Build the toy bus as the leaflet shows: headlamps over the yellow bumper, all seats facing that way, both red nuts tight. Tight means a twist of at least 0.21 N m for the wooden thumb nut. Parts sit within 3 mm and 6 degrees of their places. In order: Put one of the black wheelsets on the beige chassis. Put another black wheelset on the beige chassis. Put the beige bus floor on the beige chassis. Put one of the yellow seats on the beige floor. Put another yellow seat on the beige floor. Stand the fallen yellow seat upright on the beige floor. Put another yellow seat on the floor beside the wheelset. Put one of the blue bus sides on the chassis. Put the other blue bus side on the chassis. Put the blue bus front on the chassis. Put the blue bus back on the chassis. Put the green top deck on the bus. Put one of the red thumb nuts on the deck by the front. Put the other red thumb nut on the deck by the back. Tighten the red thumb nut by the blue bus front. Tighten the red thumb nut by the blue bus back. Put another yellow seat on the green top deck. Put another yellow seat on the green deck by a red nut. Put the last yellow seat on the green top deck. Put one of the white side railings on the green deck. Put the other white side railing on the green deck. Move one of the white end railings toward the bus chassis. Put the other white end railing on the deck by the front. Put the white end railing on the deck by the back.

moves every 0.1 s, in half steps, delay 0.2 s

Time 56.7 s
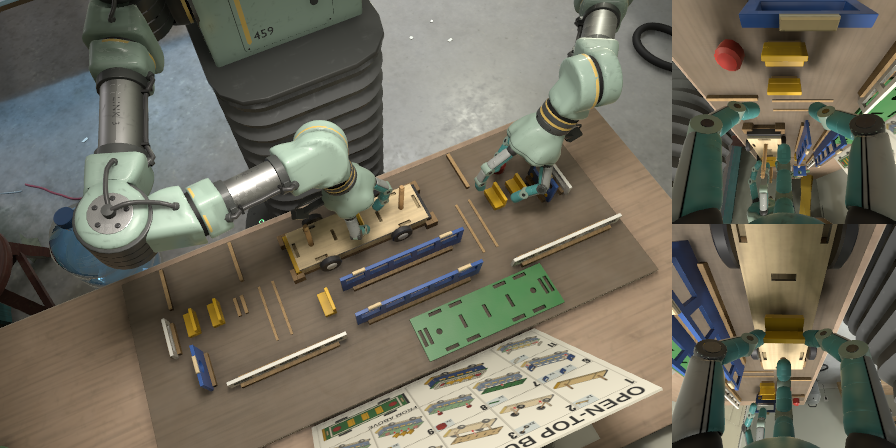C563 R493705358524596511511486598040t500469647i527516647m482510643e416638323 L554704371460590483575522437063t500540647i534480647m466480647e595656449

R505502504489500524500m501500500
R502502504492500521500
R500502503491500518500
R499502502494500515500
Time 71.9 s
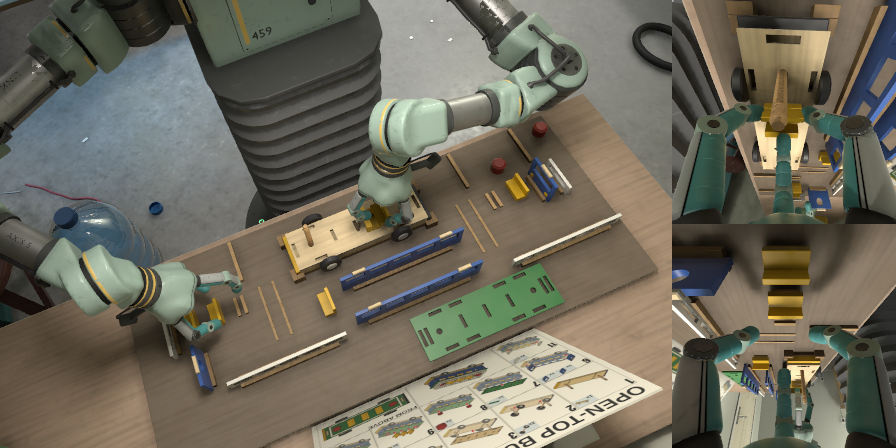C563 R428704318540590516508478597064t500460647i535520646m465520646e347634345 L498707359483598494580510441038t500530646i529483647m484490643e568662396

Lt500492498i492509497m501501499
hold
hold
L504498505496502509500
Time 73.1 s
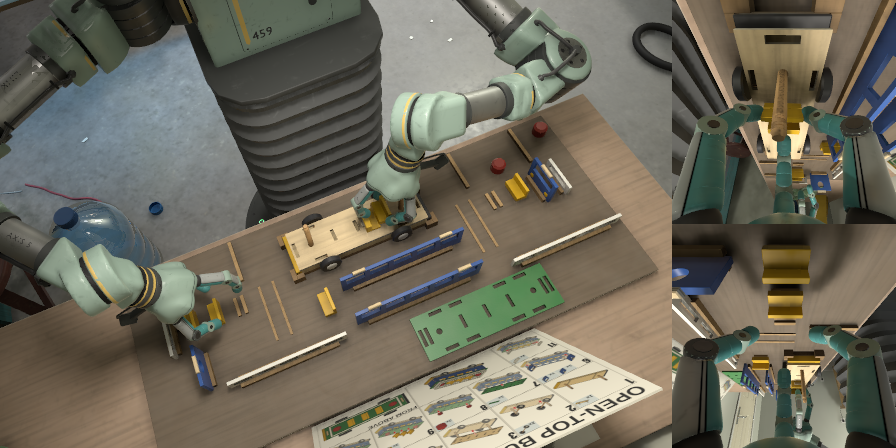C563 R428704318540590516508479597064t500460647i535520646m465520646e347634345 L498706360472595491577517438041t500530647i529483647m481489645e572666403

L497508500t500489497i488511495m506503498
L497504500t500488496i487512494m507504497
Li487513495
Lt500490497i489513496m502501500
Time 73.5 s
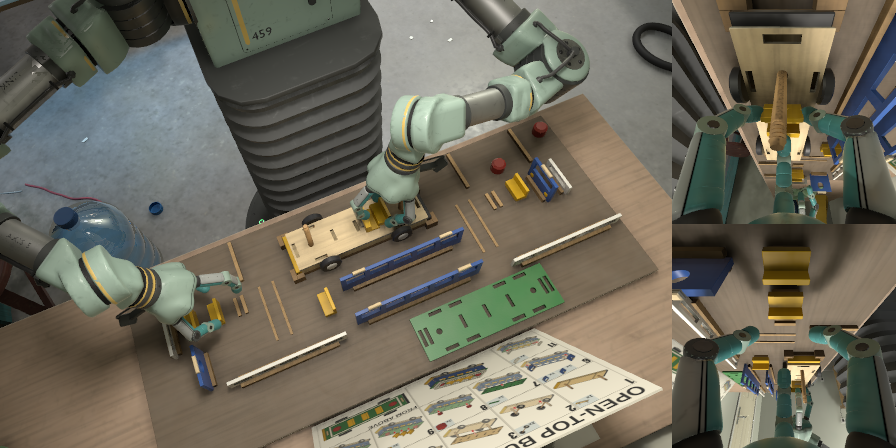C563 R428704318540590516508478597064t500460647i535520646m465520646e347634345 L498708360471595491577517438039t500530646i528482647m482489644e572667403

Lt500491497i491512496
Lt500492497i492511496m498499501
Lt500493498i493511497m497498501
Lt500494499i494510498m496498502
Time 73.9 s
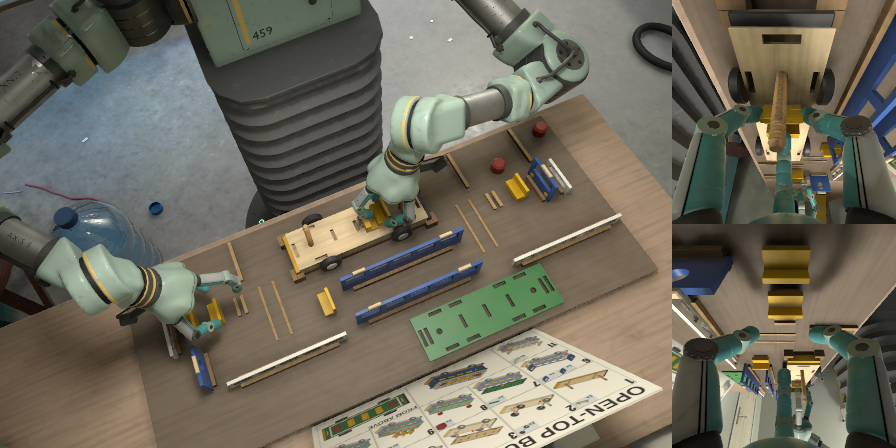C563 R428704318540590516508479597064t500460647i535520646m465520646e347634345 L498708360471595490577517438036t500529646i528482647m486492643e572667403

L499496502501502498500i494511497m496497501
L499492502503502492500t500493498i492511497m498498501
L499490502506504485500i492509497m499500500
L500492503507504480500i492509497
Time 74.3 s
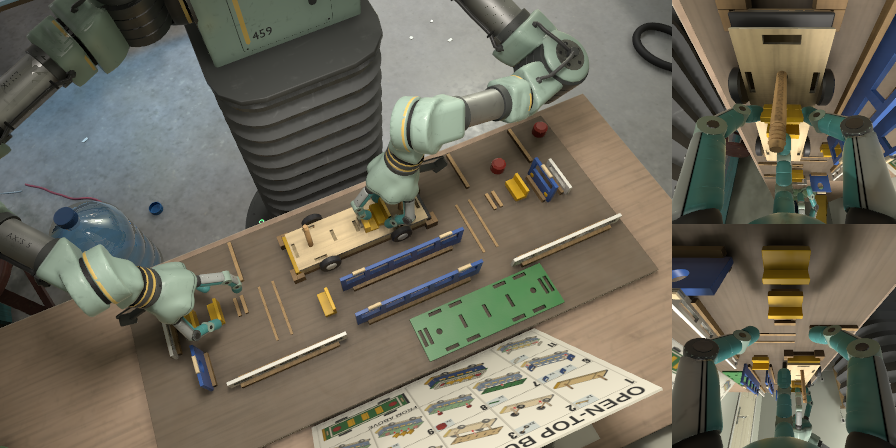C563 R428704318540590516508479597064t500460647i535520646m465520646e347634345 L498708360472595491577517438039t500530647i529483647m484490644e572667403

L500494503508502483500t500493498i493509497
L502500504
L502502504
L502506504
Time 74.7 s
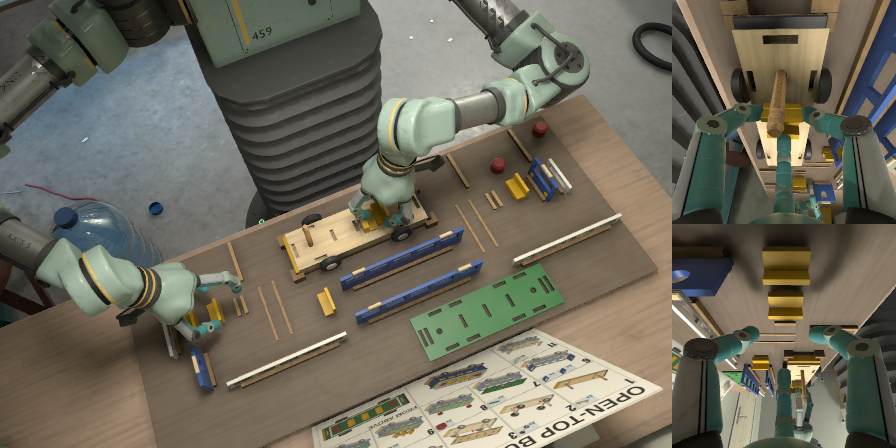C563 R428704318540590516508478597064t500460647i535520646m465520646e347634345 L498707360479598495577513437040t500530647i529483647m482490644e570663398

L499508502
L497510500m499499501
hold
Lt500492498i492510497
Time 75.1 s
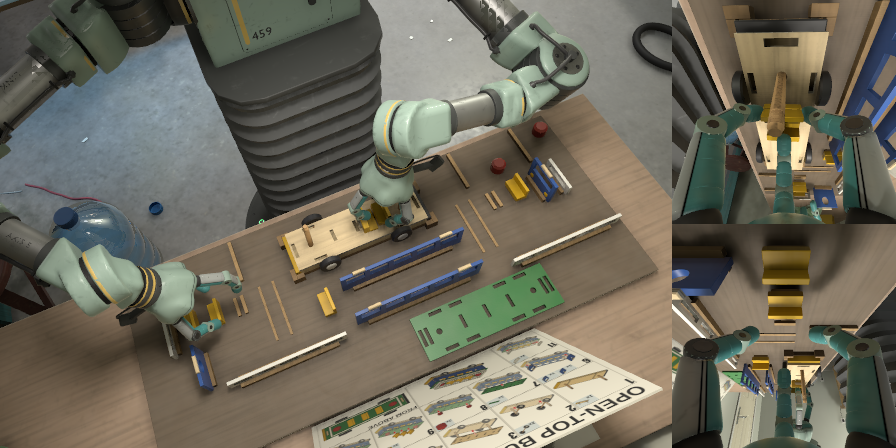C563 R428704318540590516508479597064t500460647i535520646m465520646e347634345 L498708360481598496577512438039t500530647i529483647m483490644e569663397

Li492511497m499499501
hold
hold
L500502503t500493498m497498502
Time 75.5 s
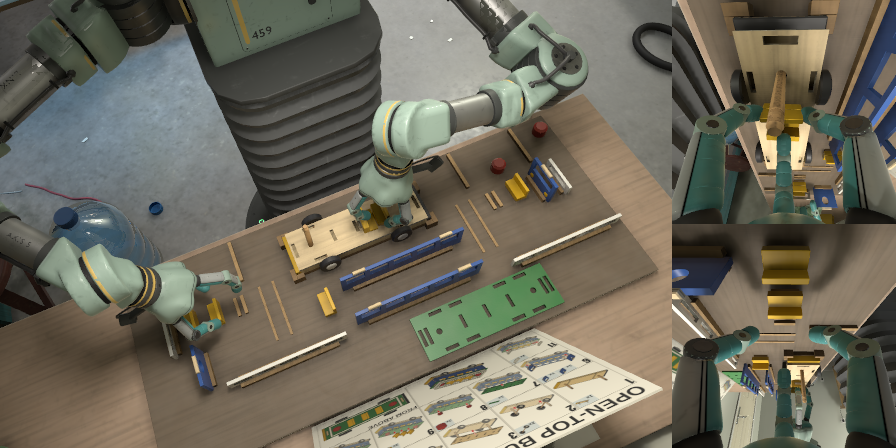C563 R428704318540590516508479597064t500460647i535520646m465520646e347634345 L498708360481598495577512438038t500529646i529483647m484490643e569663396

L500496503
L500490503
L499486502
L499486502t500494498i492509497m499500500
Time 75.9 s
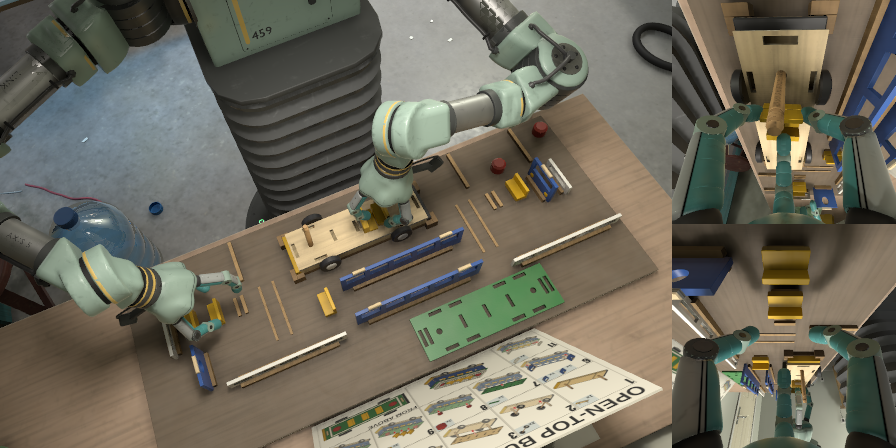C563 R428704318540590516508479597064t500460647i535520646m465520646e347634345 L498708360481598496577512438039t500529646i529483647m484490643e569663396

hold
Li492508498
L502496504i492508497
Lt500493498i491509497m501501500
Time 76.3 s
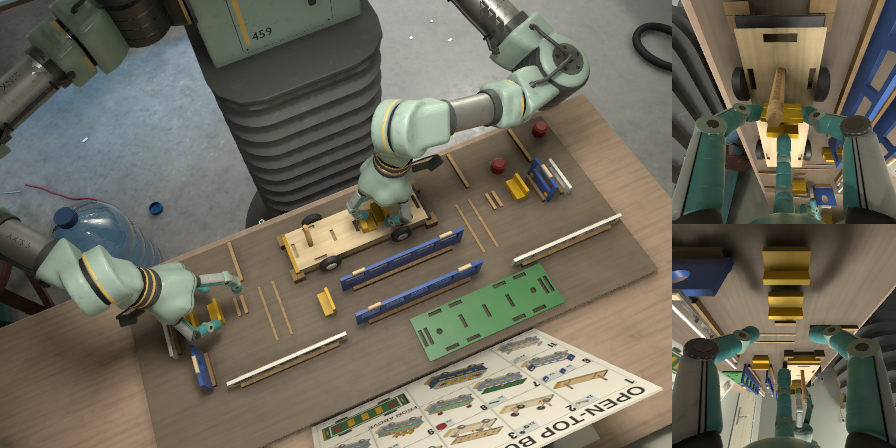C563 R428704318540590516508478597064t500460647i535520646m465520646e347634345 L498706359481598496577512438040t500530647i529483647m482489644e569662396

hold
L500498503499500502500
L502498504494498508500
L504498505492496514500t500494498i493508497m499499500
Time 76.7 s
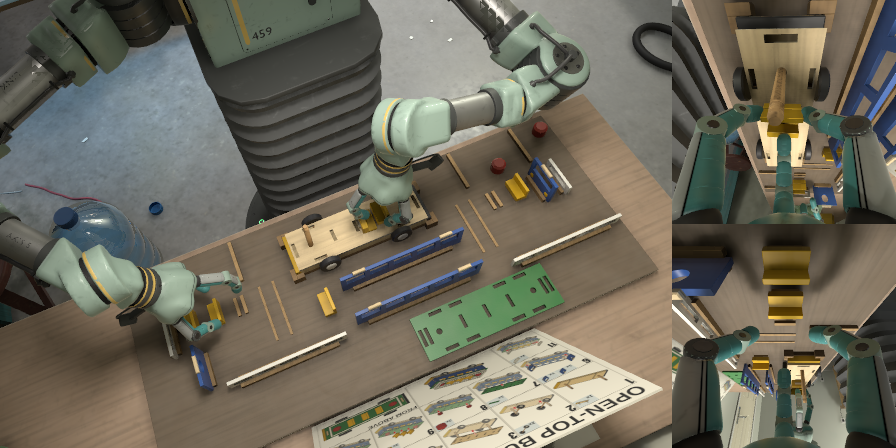C563 R428704318540590516508479597064t500460647i535520646m465520646e347634345 L498706359481598496577512438039t500530647i529483647m483490644e569662396

L505500506490494517500i494508498m498499500
L505500506492494517500t500495498i494507498
L504502505t500494498i494508498
L503504502t500492498i492509497m501501500
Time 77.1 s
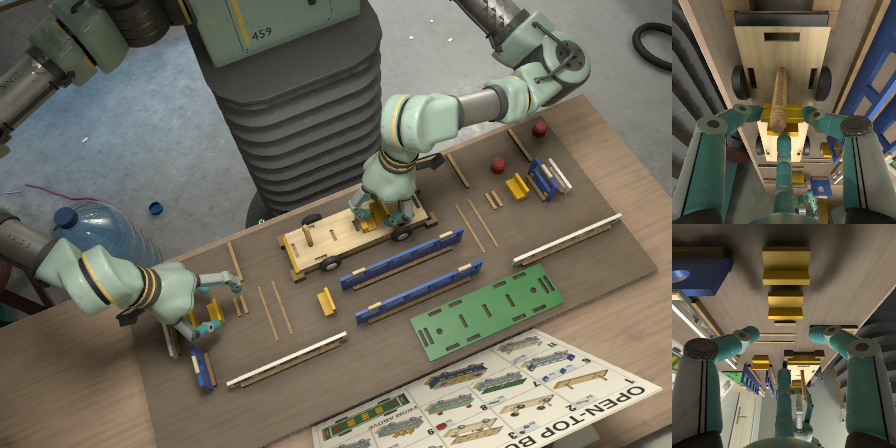C563 R428704318540590516508479597064t500460647i535520646m465520646e347634345 L498706360475596491578515439040t500530647i529482647m482490644e571664399

L500506503t500490497i489511496m504502499
L500508503499500502500t500489496i488512495m505503498
L497508500t500491497i490511496m503502499
L496508499t500492498i492510497m500499500
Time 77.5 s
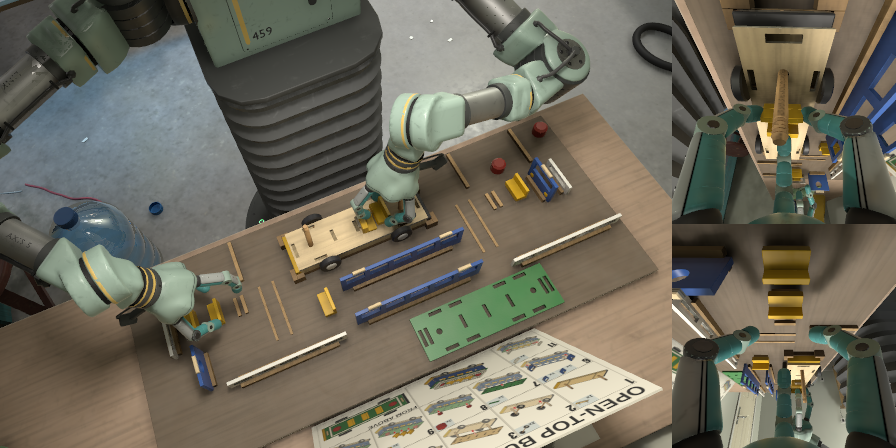C563 R428704318540590516508479597064t500460647i535520646m465520646e347634345 L498707360472595490578517439039t500529646i528482647m483490644e572667403

Lt500494498i493510497m497498501
Li494509498m496498502
Lt500495499i495508498m496498502
Lt500494498i493509497m499499500
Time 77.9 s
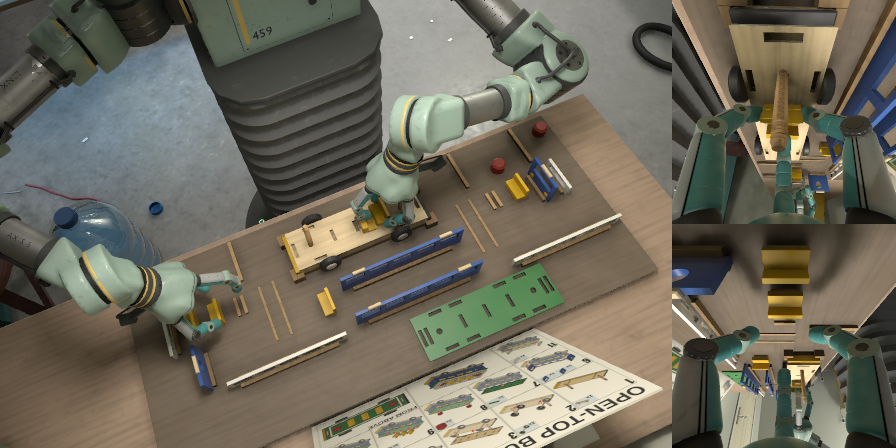C563 R428704318540590516508479597064t500460647i535520646m465520646e347634345 L498708360471595490578517439038t500529646i528482647m483490643e572668403

Lt500493498i492510497m502501499
Lt500492498
Lt500491497i490511496m503502499
L502494504499500502500
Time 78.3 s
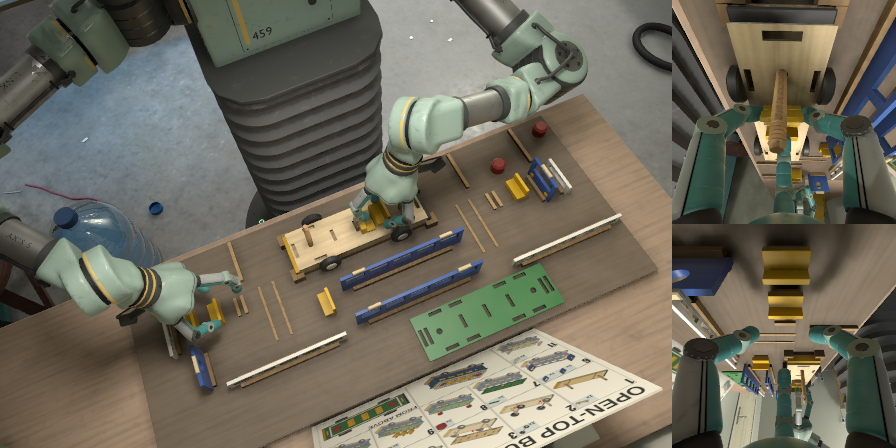C563 R428704318540590516508478597064t500460647i535520646m465520646e347634345 L497708359471595490578517439039t500529646i529482647m482490644e572668403

L504490505498502503500
L508488506495502506500t500492498i491510497m499500500
L512490507493504510500t500493498i492510497
L512496507496502509500m498499501
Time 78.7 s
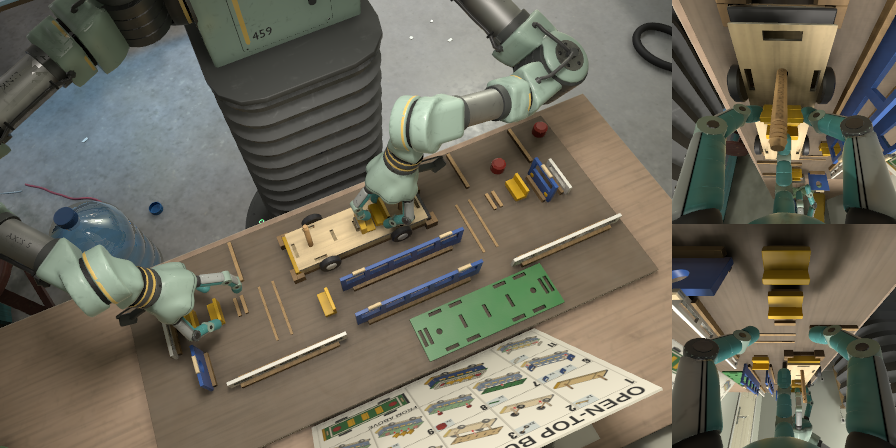C563 R428704318540590516508478597064t500460647i535520646m465520646e347634345 L498708359471595489577517439038t500529646i528482647m485491643e572668403

L508500506t500493498i493509497
L505504504
L500506503t500494498m499499500
L494506501
